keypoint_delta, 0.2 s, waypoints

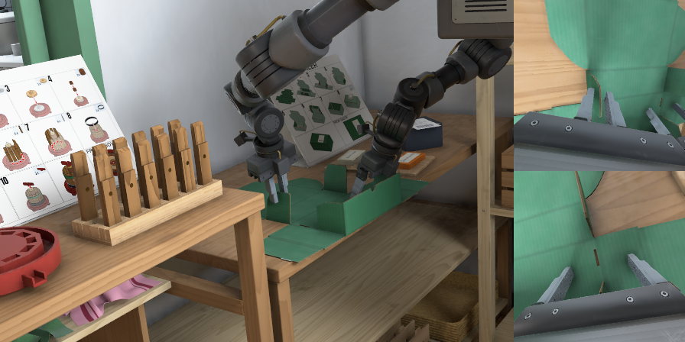R 216 583 1700, -34 89 31, 67 0 74, 99. L -2 535 1594, 8 96 28, 81 -23 55, 20. Base. Camera 1331, -3 28 96, 100 10 0

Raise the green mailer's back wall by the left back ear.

R501514500497498496500498505 L496498517482512475493503472 B500500500
